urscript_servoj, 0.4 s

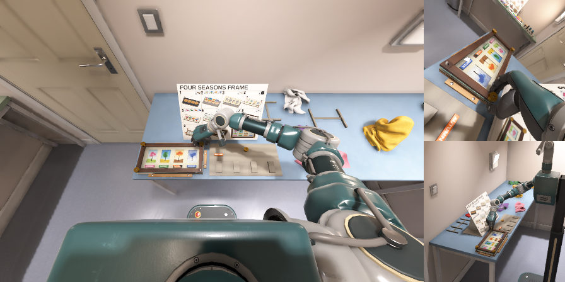R joints 52 29 -82 89 81 -50 -45, 452 49 834, 1 -1 -100, -7 100 -1, 27, tips 15 26 124, 24 67 125, 6 69 125, -10 42 59, -22 41 53. Torso joints 792. Base. Head 0 62. Camera 118 -3 1495, 47 0 -88, 0 -100 0
servoj([0.8994, 0.5097, -1.4239, 1.5504, 1.4208, -0.8656, -0.7843])
rq_move(184)
set_thumb([0.015, 0.026, 0.124])
set_index([0.024, 0.067, 0.125])
set_middle([0.006, 0.069, 0.125])
set_ring([-0.010, 0.042, 0.059])
set_little([-0.022, 0.041, 0.053])
set_torso([0.792])
set_base([0.000, 0.000, 0.0000])
set_head([0.0006, 1.0812])

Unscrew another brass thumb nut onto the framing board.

servoj([0.6958, 0.5471, -1.2953, 1.7818, 0.6527, -0.8660, 0.2490])
rq_move(182)
set_index([0.024, 0.068, 0.125])
set_middle([0.006, 0.068, 0.125])
set_ring([-0.010, 0.042, 0.061])
set_little([-0.022, 0.041, 0.056])
set_base([0.000, 0.000, 0.0004])
